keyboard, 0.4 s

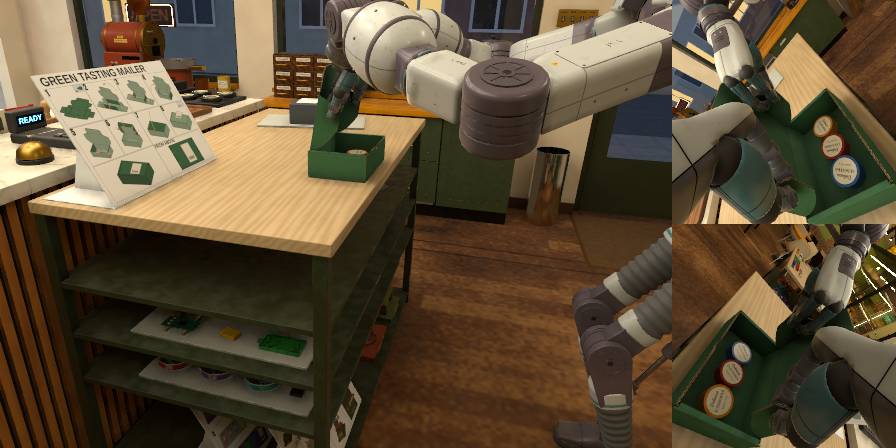R 48 210 1392, -33 94 11, -42 -4 -91, 0, tips 22 37 152, 30 54 152, 6 57 152. L -3 213 1222, -31 94 10, -16 5 -99, 0, tips 21 -37 153, 28 -54 152, 6 -56 152. Base. Camera 1240, 0 39 92, 100 -1 0

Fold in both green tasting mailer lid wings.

R> d22 f19 s7 i5 j16 L> d23 f20 s7 i5 j15 thumb 1 -1 0
